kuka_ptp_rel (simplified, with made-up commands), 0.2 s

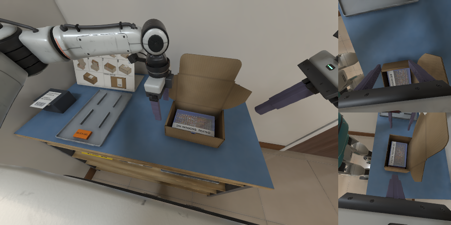R joints 128 62 -117 106 -54 74 -48, 434 -217 213, 5 43 -90, 100 -7 2, 0. L joints 99 32 -92 102 95 -89 -23, 455 111 128, 6 -1 -100, 100 -6 6, 100. Torso joints 313. Base. Head 12 50. Camera 145 16 477, 63 13 -77, 21 -98 0

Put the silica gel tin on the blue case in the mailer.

R: PTP_REL {A1 0.03, A2 0.00, A3 0.01, A4 0.05, A5 -0.01, A6 0.00, A7 0.06}
L: PTP_REL {A1 -0.47, A2 7.14, A3 0.46, A4 2.02, A5 -0.26, A6 -0.87, A7 -5.06}
